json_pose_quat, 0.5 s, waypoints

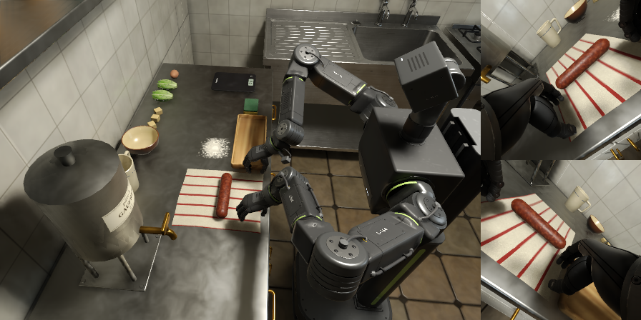R 469 -67 957, 1 0 -100, 100 1 1, 30, tips 13 18 105, 18 61 105, 3 61 105, -10 61 102, -23 63 92. L 466 111 957, 0 0 -100, -100 0 0, 49, tips 12 -9 105, 18 -70 106, 3 -70 106, -11 -70 102, -23 -72 92. Base. Camera 465 654 1759, 6 -69 -72, -100 -10 1
{"right": {"position": [0.469, -0.067, 0.957], "rotation": [0.003, 0.704, 0.710, 0.001], "gripper": 0.030, "thumb": [0.013, 0.018, 0.105], "index": [0.018, 0.061, 0.105], "middle": [0.003, 0.061, 0.105], "ring": [-0.010, 0.061, 0.102], "little": [-0.023, 0.063, 0.092]}, "left": {"position": [0.466, 0.111, 0.957], "rotation": [0.001, -0.709, 0.706, -0.001], "gripper": 0.049, "thumb": [0.012, -0.009, 0.105], "index": [0.018, -0.070, 0.106], "middle": [0.003, -0.070, 0.106], "ring": [-0.011, -0.070, 0.102], "little": [-0.023, -0.072, 0.092]}, "base": [0.000, 0.000, 0.000]}

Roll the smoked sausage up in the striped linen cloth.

{"right": {"position": [0.468, -0.067, 0.937], "rotation": [0.001, 0.704, 0.710, 0.000], "gripper": 0.031, "thumb": [0.013, 0.018, 0.104], "middle": [0.003, 0.060, 0.105], "ring": [-0.010, 0.062, 0.102]}, "left": {"position": [0.467, 0.111, 0.936], "rotation": [0.000, -0.708, 0.706, 0.000], "gripper": 0.036, "thumb": [0.012, -0.016, 0.105], "index": [0.018, -0.063, 0.106], "middle": [0.003, -0.062, 0.106], "ring": [-0.011, -0.062, 0.102], "little": [-0.023, -0.065, 0.092]}}
